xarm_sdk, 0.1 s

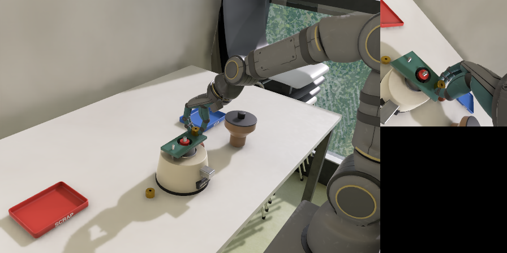R 468 -52 875, -1 -1 -100, 100 -3 -1, 16, tips 12 26 104, 20 54 105, 5 55 105. Base. Camera 27 594 1334, 50 -71 -50, -79 -61 6
arm.set_servo_cartesian([468.2, -51.7, 874.8, -179.7, 0.4, 88.4])
arm.set_gripper_position(164)
arm.move_thumb(11.9, 26.0, 103.7)
arm.move_index(19.8, 53.6, 105.0)
arm.move_middle(4.9, 54.7, 105.3)
base.move(0.0, 0.0, 0.0)

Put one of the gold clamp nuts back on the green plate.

arm.set_servo_cartesian([469.0, -51.2, 874.5, -179.6, 1.0, 71.7])
arm.set_gripper_position(5)
arm.move_thumb(13.7, 42.1, 98.0)
arm.move_index(18.9, 47.7, 103.2)
arm.move_middle(4.5, 43.5, 100.8)
base.move(-0.1, 0.0, 0.0)
